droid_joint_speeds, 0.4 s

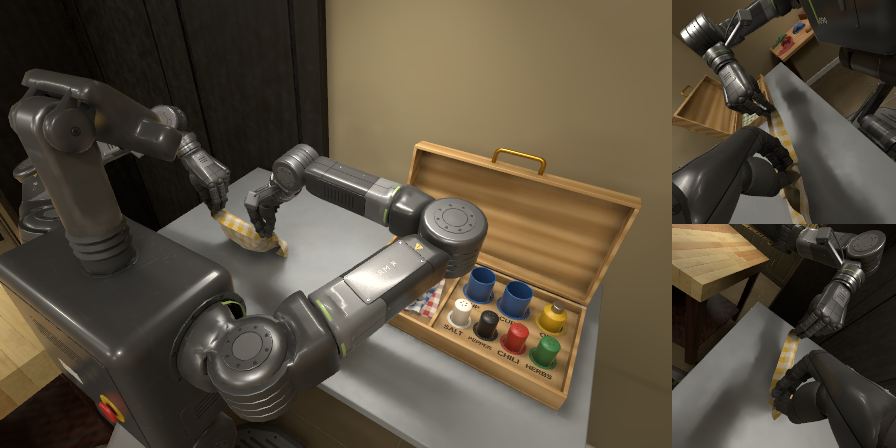R joints 101 26 -86 115 95 -57 6, 344 61 177, 0 0 -100, 10 99 1, 0, tips 14 38 125, 24 47 125, 6 49 126, -10 43 56, -22 42 51. L joints 76 71 -56 117 118 -81 -42, 349 232 181, 0 0 -100, -1 100 0, 0, tips 16 -40 125, 23 -59 124, 7 -53 127, -10 -43 56, -22 -42 51. Torso joints 278. Base. Camera -138 -441 724, 66 43 -62, 53 -85 -1

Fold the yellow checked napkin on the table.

[0.19, 0.21, 0.29, -0.03, 0.45, -0.30, -0.23, 1.00, 0.000, 0.000, 0.000, 0.000, 0.000, 0.000, 0.000, 0.000, 0.000, 0.000, 0.000, 0.000, 0.000, 0.000, 0.000, 0.36, -0.31, 0.12, -0.03, 0.07, -0.21, 0.50, 1.00, 0.000, 0.000, 0.000, 0.000, 0.000, 0.000, 0.000, 0.000, 0.000, 0.000, 0.000, 0.000, 0.000, 0.000, 0.000, -0.001, 0.000, 0.000, 0.000]
